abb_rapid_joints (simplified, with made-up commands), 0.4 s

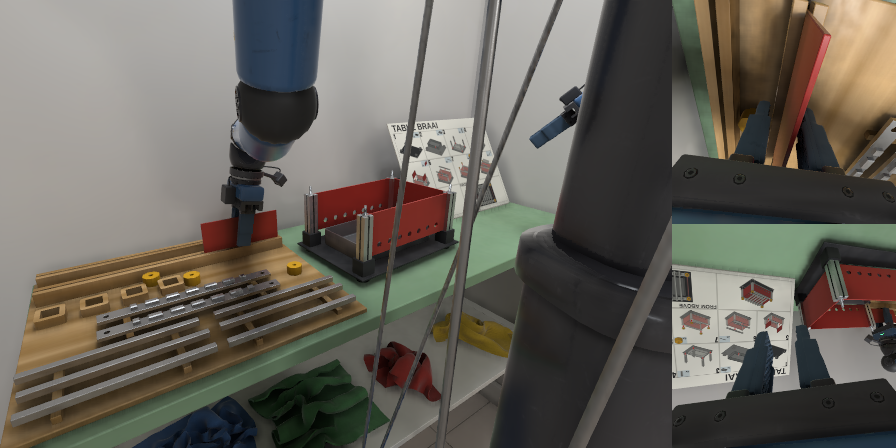R joints 47 2 109 48 -108 -78, 432 -361 252, 47 53 -70, -75 66 0, 26. L joints 7 12 71 -10 -86 105, 488 304 51, -6 17 -98, -93 -36 0, 30. Torso joints 845. Base. Camera -283 260 362, 91 -20 -35, -22 -98 0
T_ROB_R: MoveAbsJ [47.0,2.4,108.9,48.3,-108.5,-78.0], v10, fine, tool0;
T_ROB_R: g_MoveTo 26.4;
T_ROB_L: MoveAbsJ [6.9,12.2,71.4,-10.1,-86.1,105.0], v10, fine, tool0;
T_ROB_L: g_MoveTo 30.2;
Set_torso [845.0];
Set_base [0.0,0.0,0.0];

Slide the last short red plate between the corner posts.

T_ROB_L: MoveAbsJ [6.9,12.3,71.4,-10.1,-86.1,105.0], v10, fine, tool0;
T_ROB_L: g_MoveTo 0.2;
Set_base [0.0,0.1,0.0];
